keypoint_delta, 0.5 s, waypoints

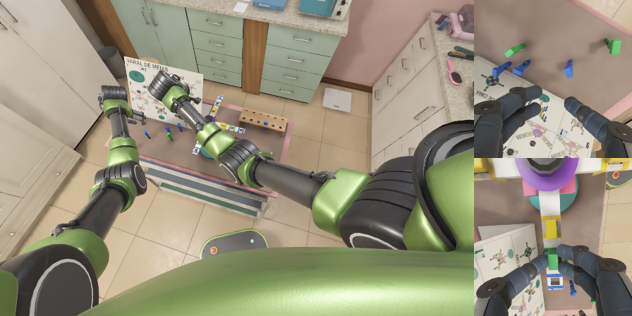R -218 684 546, -4 100 2, -27 1 -96, 9, tips 0 -13 145, 12 13 146, -12 12 146. L -463 759 559, 17 95 27, -98 19 -5, 26, tips 0 22 146, 12 -21 147, -12 -21 147. Base. Camera 934, 0 90 44, 100 0 0

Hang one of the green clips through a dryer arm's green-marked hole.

R522472510498501504489498480t500494500i500506500m500506500 L463557441438495487445512511t500499500i500500500m500500500 B500500500
